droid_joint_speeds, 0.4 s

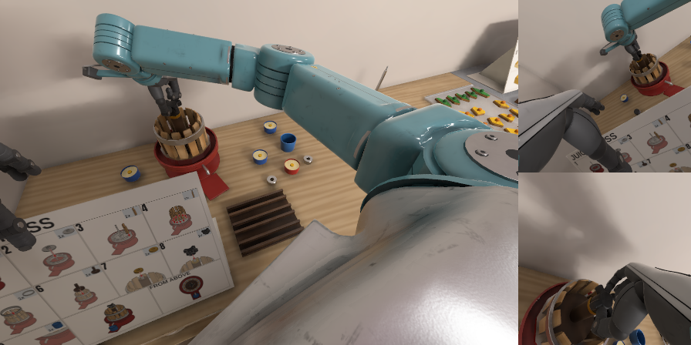R joints 87 22 -74 72 41 -103 92, 623 -214 1070, 0 0 -100, 62 -79 0, 14, tips 14 26 107, 19 66 109, 6 45 63. L joints 106 31 -74 127 74 -100 83, 399 69 1185, 0 1 -100, -99 16 0, 96, tips 15 12 123, 21 -106 124, 4 -106 125. Torso joints 356. Base. Head -43 52. Camera 107 -52 1406, 45 -42 -78, -68 -73 0

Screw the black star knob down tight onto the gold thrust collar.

[0.08, 0.00, 0.04, 0.00, 0.03, -0.07, -0.06, 0.77, 0.000, -0.015, 0.001, -0.002, 0.016, 0.000, 0.000, -0.001, 0.004, 0.00, 0.00, 0.00, 0.00, 0.00, 0.00, 0.00, 0.00, 0.000, 0.000, 0.000, 0.000, 0.000, 0.000, 0.000, 0.000, 0.000, 0.000, 0.000, 0.000, 0.000, 0.00, 0.00]
